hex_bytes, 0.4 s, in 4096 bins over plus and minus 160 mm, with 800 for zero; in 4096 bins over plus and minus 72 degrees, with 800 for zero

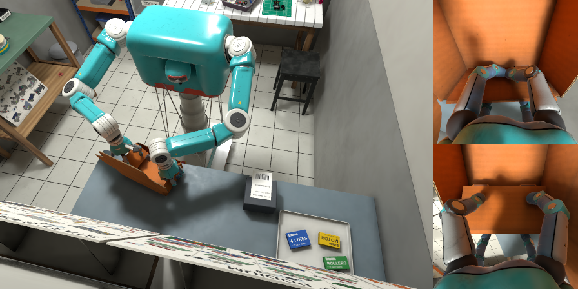R -387 916 530, 11 99 -6, -94 8 -33, 84, tips 0 -49 123, 49 0 123, 0 48 123, -48 0 123. L -195 938 444, 6 100 -1, -30 3 95, 10, tips 0 7 118, 8 0 120, 0 -16 121, -16 0 121. Base. Camera 1747, -1 84 55, 100 2 0

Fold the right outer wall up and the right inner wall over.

8447C37DD7A279A7FE6A180083D7FF7CB8007F78007C2800838800800800800800800800800FF5800800800800800800800800800800800800800800800
